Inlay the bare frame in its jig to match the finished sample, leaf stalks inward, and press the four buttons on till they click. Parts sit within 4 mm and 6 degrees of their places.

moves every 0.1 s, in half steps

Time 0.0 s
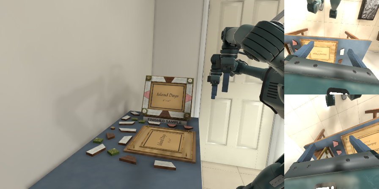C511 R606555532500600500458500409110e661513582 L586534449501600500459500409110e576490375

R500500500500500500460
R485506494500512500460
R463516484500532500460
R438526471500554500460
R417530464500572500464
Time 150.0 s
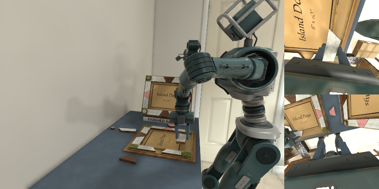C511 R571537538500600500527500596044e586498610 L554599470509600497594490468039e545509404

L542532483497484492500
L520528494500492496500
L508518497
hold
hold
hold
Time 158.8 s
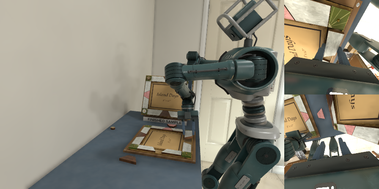C511 R576552558500600500527500596044e606509626 L567606502506596474596487474039e534519455

L497514501
L497508503
L496504505
L498502504503500508500
L501504503505500518500
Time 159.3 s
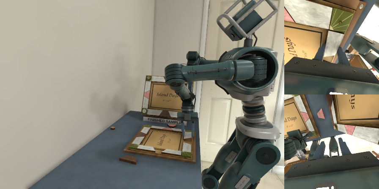C511 R576552558500600500527500596044e606509626 L567608502502597475596491474039e534520456

L501504503505500518500
L502504501503500512500
hold
hold
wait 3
L499502497
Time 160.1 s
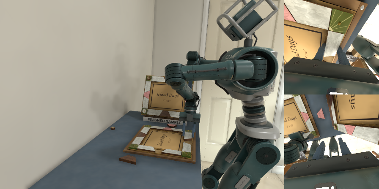C511 R576552558500600500527500596044e606509626 L567608502495597477596499474039e535519458

hold
hold
hold
L500502500500500500510
L500502500500500500509
hold
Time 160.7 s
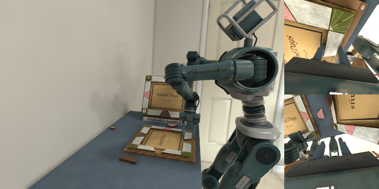C511 R576552558500600500527500596044e606509626 L567608502495597478596499474047e535519458

hold
R488494503 L501494498
R464486508 L501482498
R439478515 L496468509500512500500
R419470521 L491456525503530499500
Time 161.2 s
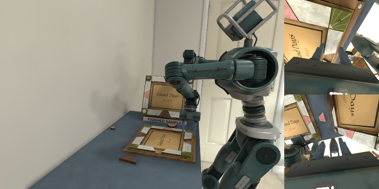C511 R569549560500600500527500596044e604508625 L567605503494597478595499470048e534517457

R406464525 L483458549508554497506
R405464524 L472468579509574493500
R409466524e466478477 L467480601510586491500
R419470521e471464476 L466492608508590491500
R433474519e478462480 L467500606507590490500
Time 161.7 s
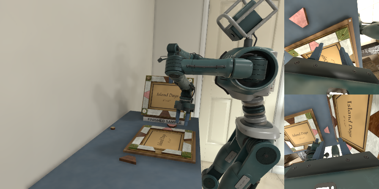C511 R547540566501600500527500596044e595503619 L560597522490599491562499421054e536511466

R451480513e483478484 L468506604506590487500
R470488509 L471514597504586486500
R488496503 L475522587501576487500
L481530564500558489500
R500500500 L490534537501538494500
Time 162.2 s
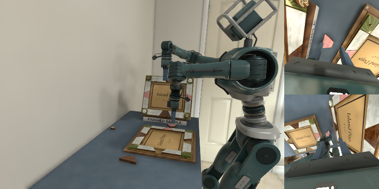C511 R538537568500600500527500596044e592500616 L552602549499600499486499401054e542518480

L495528517501518498500
hold
L500504500500502500500
hold
hold
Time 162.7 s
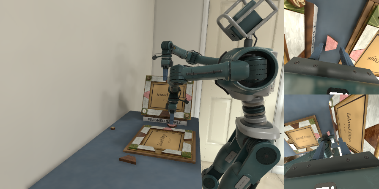C511 R538537568500600500527500596044e592500616 L552605551500600500477500403054e543521482

L500512500
L500524500
L500526500
L500518500
L502512501
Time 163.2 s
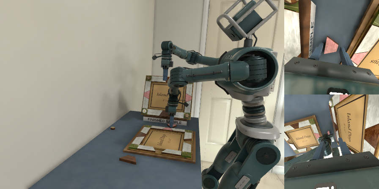C511 R538537568500600500527500596044e592500616 L552610551500600500477500403054e544524482

L500506500500500500476
L500502500
hold
hold
hold
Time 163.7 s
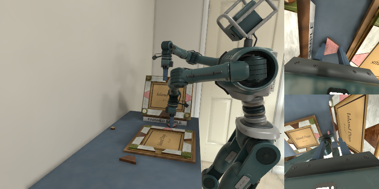C511 R538537568500600500527500596044e592500616 L552611551500600500477500403039e544525483

hold
L500498500
L500488500
L499472497
L495458482503500499500
L488452462
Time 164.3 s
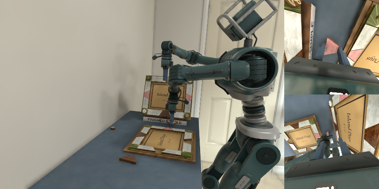C511 R538537569500600500527500596044e592500616 L551605550500600500477500403039e542521480

L476458429503500499500
L469468401503502499500
L465476389504502500500
L466486387504500500500e478470384
R500500500 L465492385503500497500
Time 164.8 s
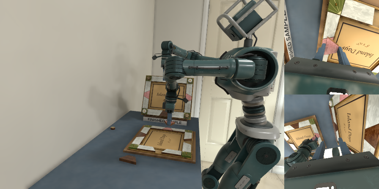C511 R538537568500600500527500596044e592500616 L542597521500600505476505403039e533512452

L464494386503502497500
L463498384503502499500
L463500384503502499500
L465504385503502499500e530490386
L466504387503502499500e538492397
